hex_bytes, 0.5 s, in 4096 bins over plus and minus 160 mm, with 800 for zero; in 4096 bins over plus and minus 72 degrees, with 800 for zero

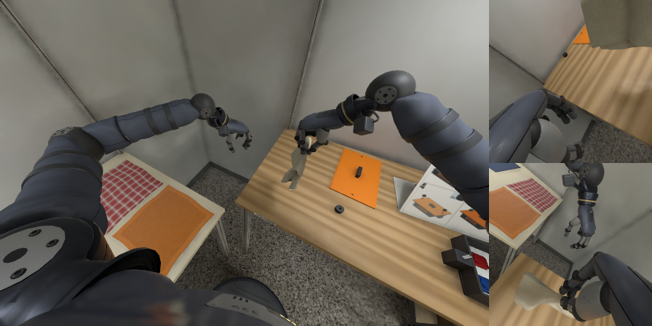R 184 340 355, 0 100 0, -84 0 54, 0, tips 14 35 125, 24 49 125, 7 51 125, -10 43 56, -22 41 51. L -19 440 469, 1 100 0, -88 0 -48, 36, tips 15 -21 124, 24 -72 126, 6 -73 125, -10 -40 66, -21 -39 59. Base. Head 20 49. Camera 620, 0 75 66, 100 0 0

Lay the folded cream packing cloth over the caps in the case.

7FC7FB7FC800800800FFF8008008008008008008008008008008008008008008008067F38018008008009F18008008008008008008008008008008008008008008008577F971B800800
